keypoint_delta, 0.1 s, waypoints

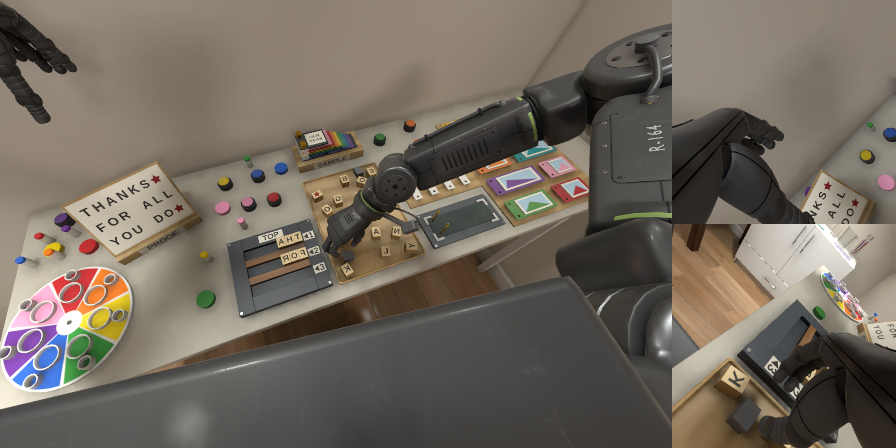R 20 524 227, 0 100 0, -90 0 -43, 32, tips 12 18 104, 20 62 106, 5 62 106, -9 34 55, -19 34 49. L -346 197 297, 0 100 0, 22 0 -98, 81, tips 13 10 103, 18 -89 104, 3 -90 105, -11 -90 102, -24 -88 86. Base. Head -13 61. Camera 590, 0 88 48, 100 0 0

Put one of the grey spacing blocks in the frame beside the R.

R512514500502501494497501506t499500500i500500500m500500500r500500500l500500500 L499501500500499501500499501 B500500500 E503498
